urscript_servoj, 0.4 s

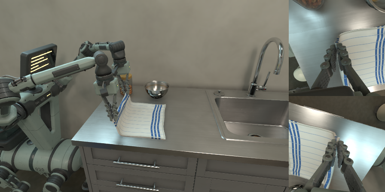R joints 135 29 -120 64 -56 97 -64, 627 -220 1005, 10 0 -99, -99 -4 -10, 4. L joints 134 6 -119 57 130 -97 134, 613 42 1003, 10 9 -99, 99 4 10, 4. Torso joints 188. Camera 862 -822 1406, -15 89 -44, 99 16 -2
servoj([2.3620, 0.4976, -2.1015, 1.1235, -0.9733, 1.6987, -1.1123]) # right
rq_move(246) # right
servoj([2.3448, 0.1108, -2.0795, 1.0015, 2.2749, -1.6994, 2.3404]) # left
rq_move(245) # left
set_torso([0.188])

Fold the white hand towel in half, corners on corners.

servoj([2.2721, 0.3651, -2.0890, 0.8383, -1.0405, 1.6059, -1.2470]) # right
rq_move(255) # right
servoj([2.2715, 0.0461, -2.0914, 0.7589, 2.1943, -1.6019, 2.2090]) # left
rq_move(255) # left
